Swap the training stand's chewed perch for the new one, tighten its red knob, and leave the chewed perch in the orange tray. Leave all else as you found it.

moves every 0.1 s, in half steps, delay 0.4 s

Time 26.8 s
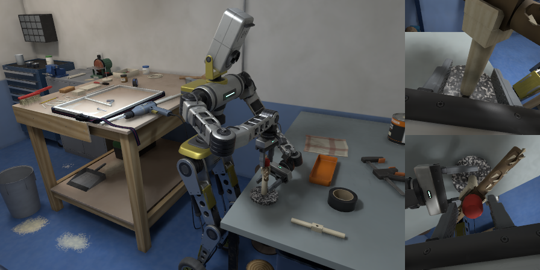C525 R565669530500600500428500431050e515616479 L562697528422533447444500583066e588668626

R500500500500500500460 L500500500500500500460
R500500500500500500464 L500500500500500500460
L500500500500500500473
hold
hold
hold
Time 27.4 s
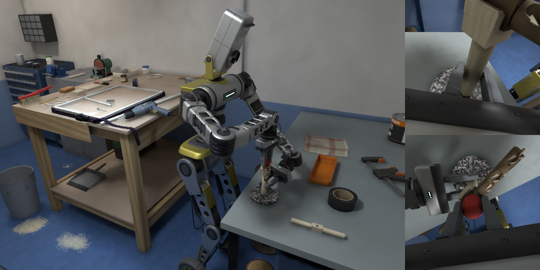C525 R565669530500600500428500431031e515616479 L562697528422533447444500583026e588668626

hold
R500500500500454500500
R500500500500410500500
R500500500500390500500
R500500500500388500500
R500500500500388500500
R500500500500390500500
R500500500500390500500
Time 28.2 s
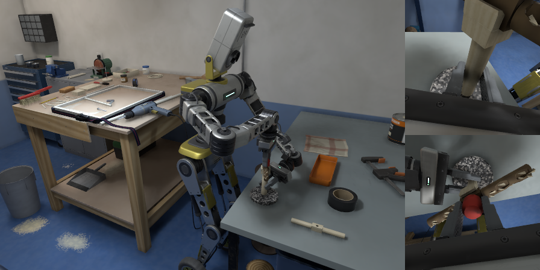C525 R565669530500600500462500407031e515615479 L562697528422533447444500583026e588668626

R500500500500388500500e500484497
R500500500500388500500
R500500500500388500500
R500500500502388501500
R501500498500388500500
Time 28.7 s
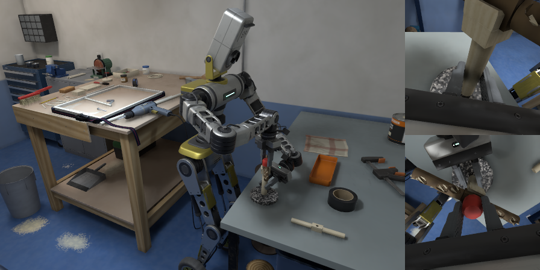C525 R565669530500600500560500420031e515614479 L562697528422533447444500583026e588668626

R501500498500390500500
R501500498500390500500
R501500498500388500500
R501500498500388500500
R501500498500388500500
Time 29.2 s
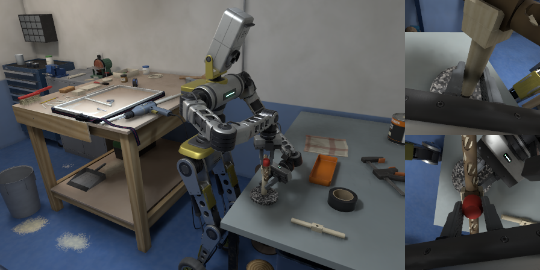C525 R565669530500600500599500511031e515611478 L562697528422533447444500583026e588667626

R501500498500388500500
R501500498500390500500e502488501
R503500500500390500500 Le497502500
R503500500500388500500
R502500501500396500500
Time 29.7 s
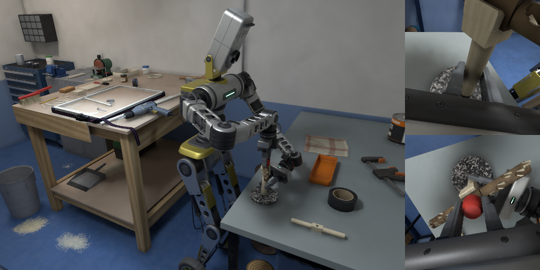C525 R565669530500600500542500591031e515610478 L562697528422533447444500583026e588667626

R502500501500434500500
hold
R500500500500496500500
hold
R502500501500508500511
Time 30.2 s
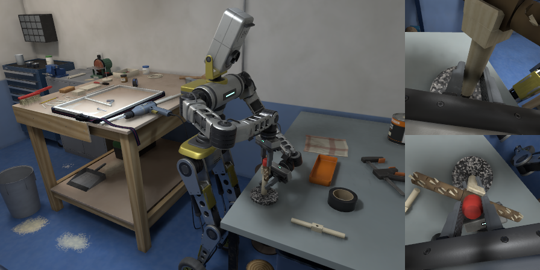C525 R565669530500600500447500585031e515608478 L562697528422533447444500583026e588668626

R502500501500546500500e502496501
R500500500500586500500 Le500500500
R500500500500606500500
R500500500499610502500e503500500
R500498500499610502500
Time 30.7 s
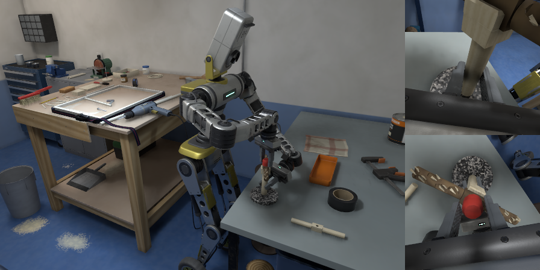C525 R565669530501600500451500587042e515608478 L562697528422533447444500583026e588668626

R500500500500610500500
R500500500500610500500
R498502499500610500500
R500500500500610500500
R500500500500610500500
